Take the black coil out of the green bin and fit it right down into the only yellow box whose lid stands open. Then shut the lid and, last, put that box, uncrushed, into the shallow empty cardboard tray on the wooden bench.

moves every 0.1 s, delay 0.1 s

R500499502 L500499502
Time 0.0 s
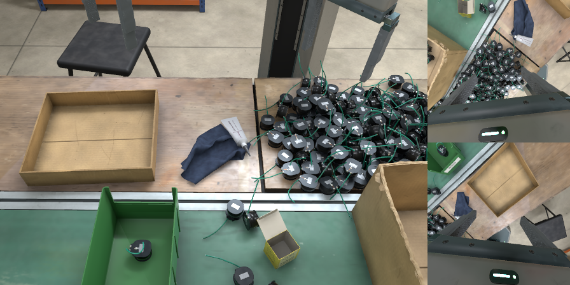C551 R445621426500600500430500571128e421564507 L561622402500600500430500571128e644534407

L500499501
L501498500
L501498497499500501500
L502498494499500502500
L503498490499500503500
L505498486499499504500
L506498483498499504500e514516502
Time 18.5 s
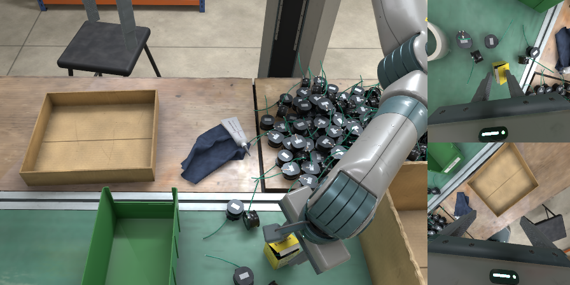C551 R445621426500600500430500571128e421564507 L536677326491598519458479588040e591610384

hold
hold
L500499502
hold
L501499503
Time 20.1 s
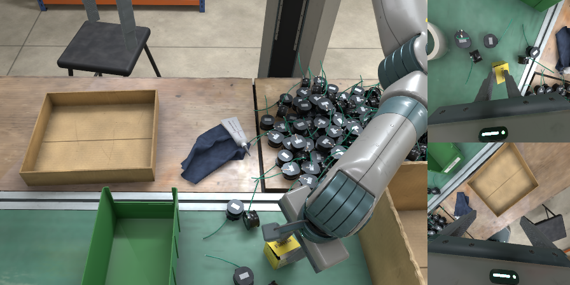C551 R445621426500600500430500571128e421564507 L536677327491598519458479588031e592610384

L499498504
L499499504500500500497
hold
L500500502499500500497
hold
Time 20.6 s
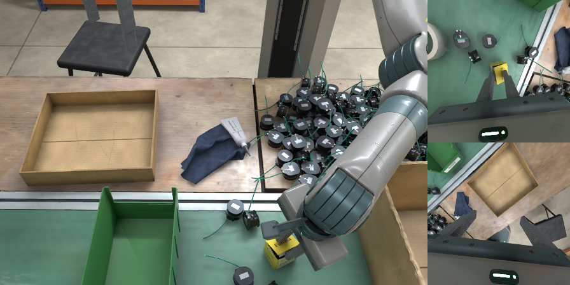C551 R445621426500600500430500571128e421564507 L536677328491598519458479588025e592610384

L500500502499500500497
hold
L500500502500500500497
hold
hold
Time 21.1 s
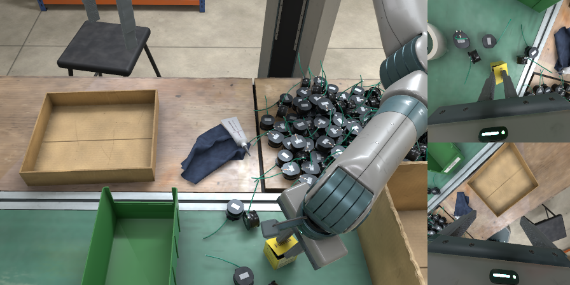C551 R445621426500600500430500571128e421564507 L536677328491598519458479588020e593610384

hold
hold
hold
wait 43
L500501502499500500496
L500502501
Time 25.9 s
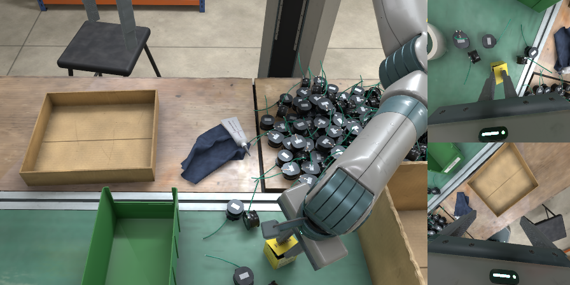C551 R445621426500600500430500571128e421564507 L536677328491598519458479588020e593610384

L500504501
L500505501499500499500
L500506501498500499509
hold
L501506501496500498500
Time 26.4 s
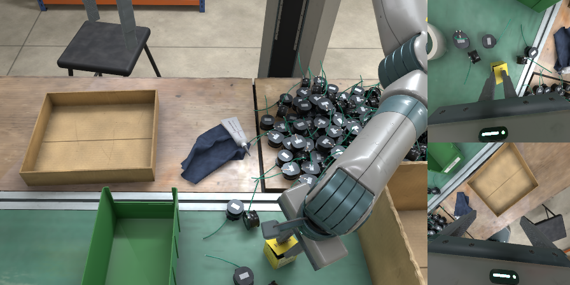C551 R445621426500600500430500571128e421564507 L536677328491598519458479588021e592610384

L501504501495500498509
L501504501494500497500
L501503501494500497509
hold
L500502502497500499509
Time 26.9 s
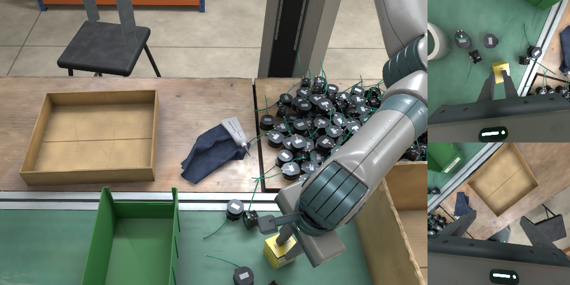C551 R445621426500600500430500571128e421564507 L536678328493599514458485589023e595611385

hold
hold
hold
hold
hold
hold
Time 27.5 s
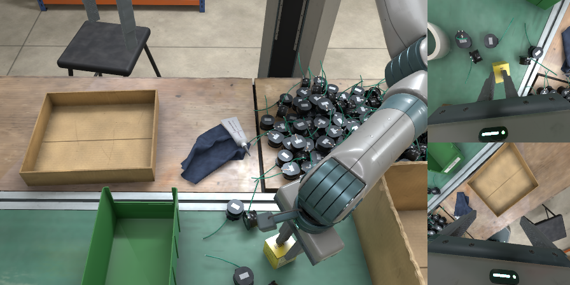C551 R445621426500600500430500571128e421564507 L536678328494599512458487590023e596612385

hold
L501502501499500499510
L501502500497500498509
L501503499495500497500
L501503499493500496500
L501502500493500497500
L501501501494500497500e503499500
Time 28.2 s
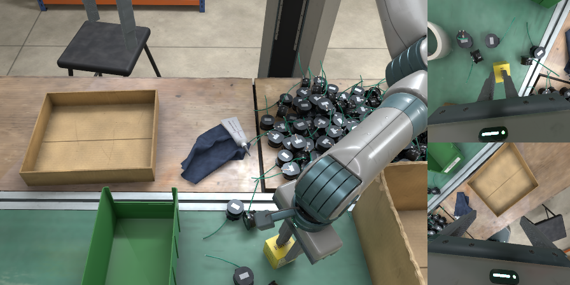C551 R445621426500600500430500571128e421564507 L536678327496600508457491590023e596612385

L500497503495500498500
L499493504495500498506
L498491508496500498500
L496491510497500499518
L497492510499500499500
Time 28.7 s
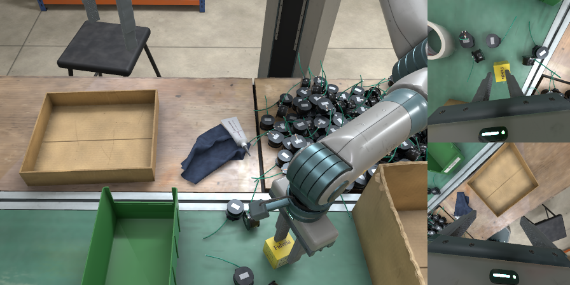C551 R445621426500600500430500571128e421564507 L536678327499600501457499590038e600611385

hold
hold
L499498502
hold
hold
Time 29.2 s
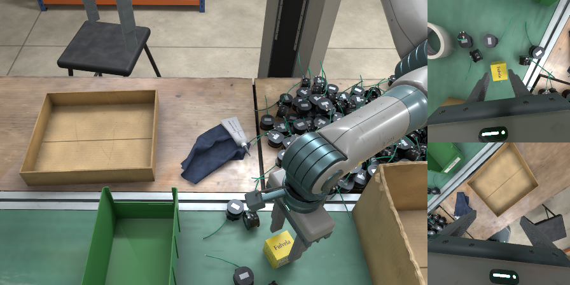C551 R445621426500600500430500571128e421564507 L535676329500600500457500590056e600611385

hold
L499505502
L499512502
L499519502
L499520501
L499515501
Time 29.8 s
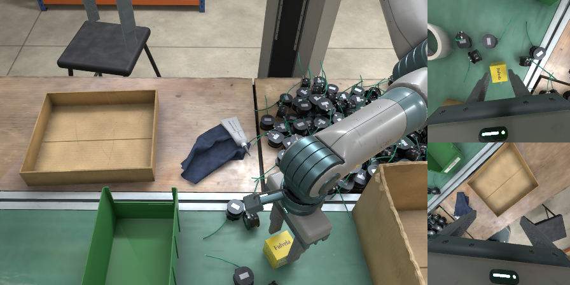C551 R445621426500600500430500571128e421564507 L535679330500600500457500590056e600612385

hold
hold
L500500502500500500497
L500499502500500500496
hold
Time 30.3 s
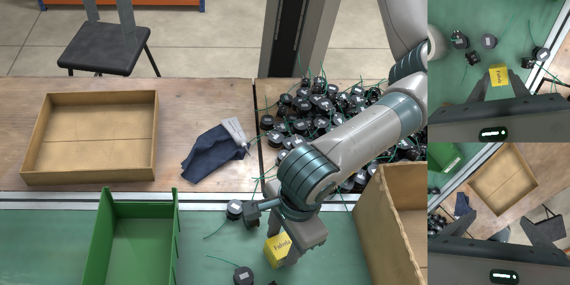C551 R445621426500600500430500571128e421564507 L535683330500600500457500590053e599614386

L500498501499500500497
hold
L501498501500500500497
L501499501500500500500
hold
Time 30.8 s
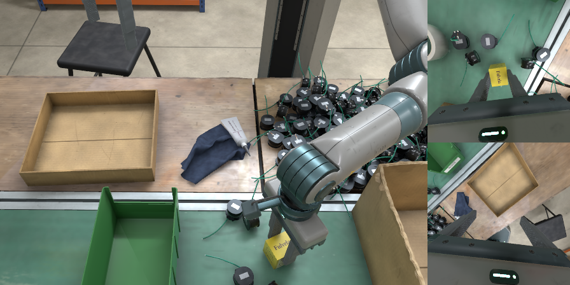C551 R445621426500600500430500571128e421564507 L535683330500600500457500590046e599614386

hold
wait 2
R498499519 L500477501
R495499536 L500455501
R493499552 L499434501
R492498560 L498425504
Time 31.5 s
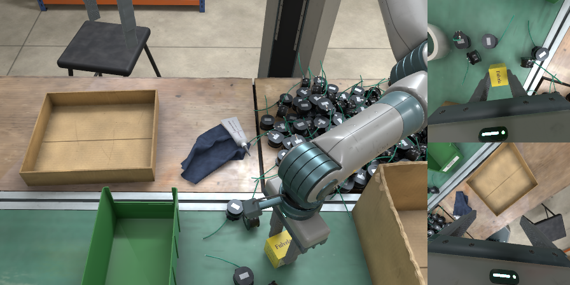C551 R444622429500600500430500571128e418564510 L535679329500600500457500590046e600612385

R492499562 L493426508
R492499561 L486432513500501500500e488473492
R492500560 L472447522500503500500
R492500560 L459464532500505500500
R492499561 L448480540500506500500e467490496
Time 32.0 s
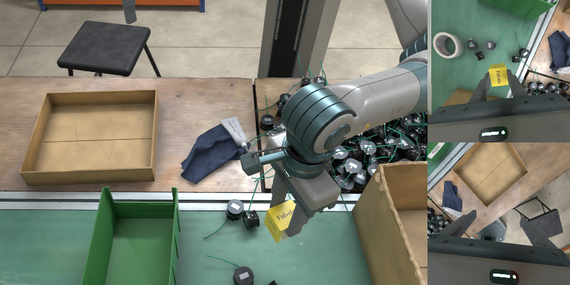C551 R441621451500600499430500571128e407565529 L531653332500600500458500591046e598602383

R492499561 L443490543500506500500e464494498
R493499561 L441495544500506500500e460494499
R493499561 L441497545501506500500e459493500
R493499560 L441498545500507500500e456493501
R493499557 L441498545500506500500
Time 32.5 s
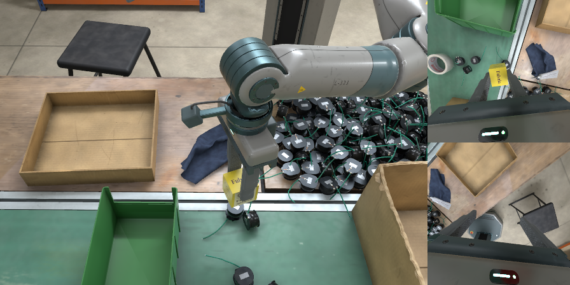C551 R438621474500600499430500571128e401566550 L510648347500600500465500594046e586600382

R495500543 L440498545500506500500
R497500526 L440499545500506500500
L440501545500507501500
L441503544500507501500
L442505544501506501500
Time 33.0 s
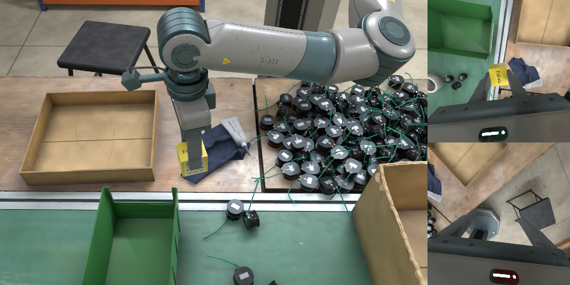C551 R436621489500600500430500571128e398567564 L487648364501600500473500596046e568599384

L442507544500506501500e445502518
L442509544500506501500
L442512544500506501500
L443514544500506500500
L443515544500506500500
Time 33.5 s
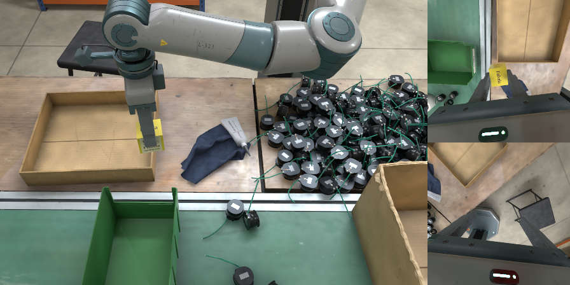C551 R436621489500600500430500571128e398567564 L464651380500600500481500598046e547600390

L443516543500506500500
L443516543500506501500
L443516543500506501500
L444517543499506501500
L450526539499506501500
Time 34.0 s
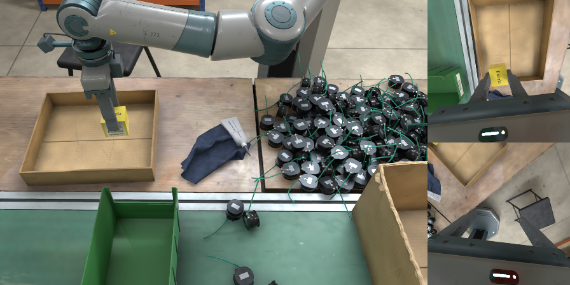C551 R436622489500600500430500571128e398567564 L442658397500600501489499599046e526602403

L458538533499505501500
L472552522
L485560512
L495552504
L501537501
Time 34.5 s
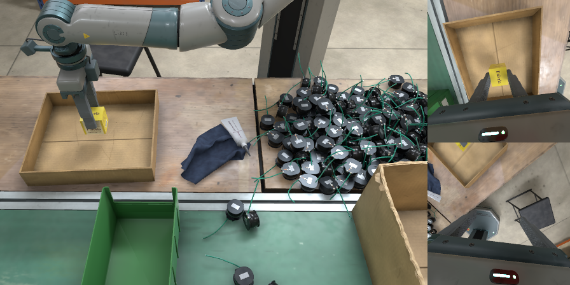C551 R435622490500600500430500571128e398567564 L426673409500600500495500600046e511606419

L502521500
L502512501
L502506500500500500500
hold
hold
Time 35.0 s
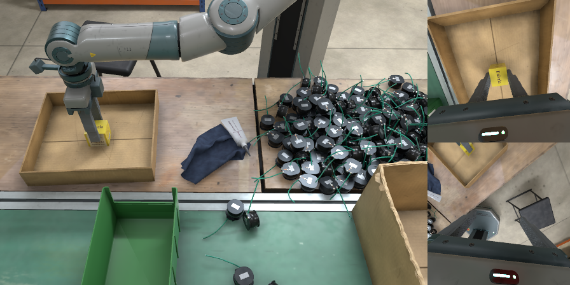C551 R436621489500600500430500571128e398567564 L425684409500600500495500600046e510611421

L502499500
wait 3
R502498500
R503498500
R503497500
hold
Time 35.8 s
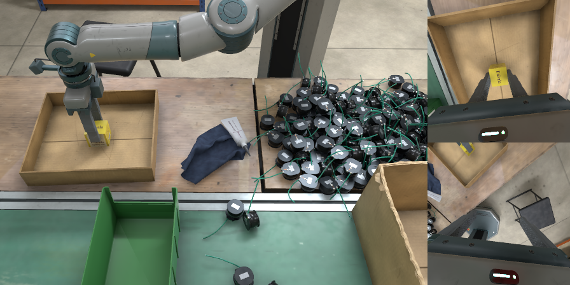C551 R436621489500600500430500571128e398567564 L425684409500600500495500600046e510611422

hold
hold
L502500500500500500520
hold
hold
hold
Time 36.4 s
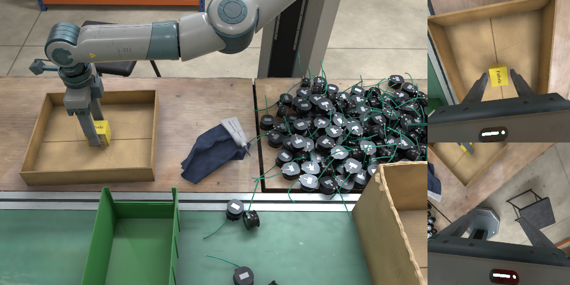C551 R436621489500600500430500571128e398567564 L425684409500600500495500600066e510611422

L502495501
L502479501
L502460500
L501444500
R502499500 L502437500
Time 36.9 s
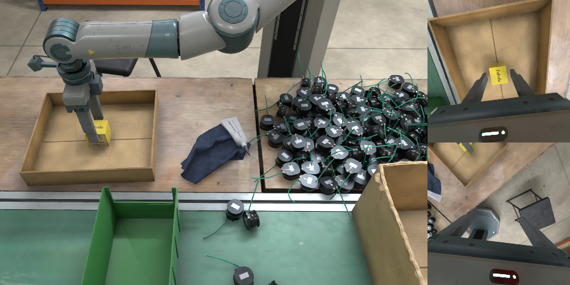C551 R436621489500600500430500571128e398567564 L425680409500600500495500600066e510610420

L502434501
L502437500e495464494
L502453500e495472497
L502472500
hold
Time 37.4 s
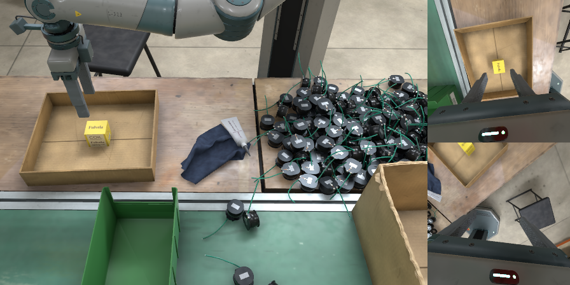C551 R436621489500600500430500571128e398567564 L425657409500600500495500600066e510598416

hold
hold
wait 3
L503499499
hold
L504499499
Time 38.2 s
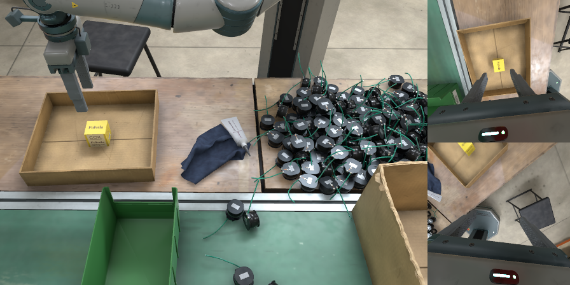C551 R436621489500600500430500571128e398567564 L425654408500600500495500600066e510596416

hold
hold
L502499500
hold
hold
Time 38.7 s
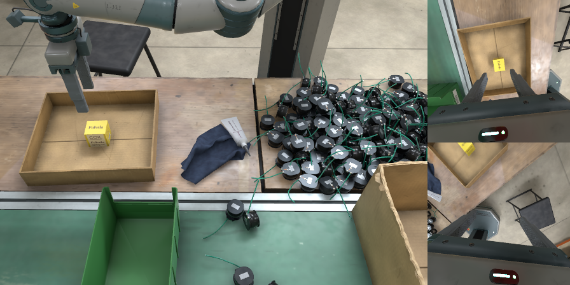C551 R436621489500600500430500571128e398567564 L426654408500600500495500600066e511597416

hold
hold
hold
hold
hold
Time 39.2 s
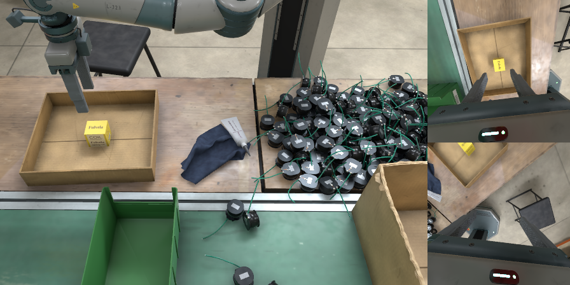C551 R436621489500600500430500571128e398567564 L426654408500600500495500600066e511597416

done
